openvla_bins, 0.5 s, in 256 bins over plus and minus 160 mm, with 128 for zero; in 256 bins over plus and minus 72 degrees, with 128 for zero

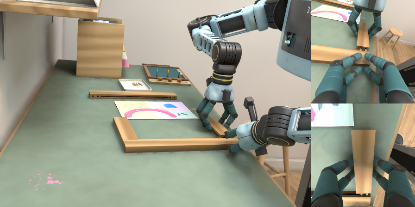R 179 65 1086, -10 95 31, 96 1 28, 35, tips 19 -25 130, 19 26 131, -19 26 131, -19 -25 130. L 219 99 948, -19 24 95, 96 -16 23, 4, tips 19 10 131, 19 -10 131, -19 -10 131, -19 9 131. Base. Camera 396, 10 -95 -31

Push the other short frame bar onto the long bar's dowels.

128 129 126 128 128 128 45 128 128 128 128 128 128 128 128 128 128 128 128 128 130 128 128 128 128 10 128 128 128 128 128 128 128 127 129 128 128 128 128 128 128
